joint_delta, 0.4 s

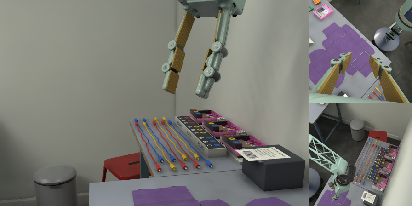R joints -3 42 95 -16 65 -26, 734 -48 287, -34 -26 -90, -62 79 0, 67. Torso joints 224. Base. Camera 550 -659 385, 19 96 -21, 98 -19 0

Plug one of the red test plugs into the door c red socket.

R367582397379624454454 B500500500
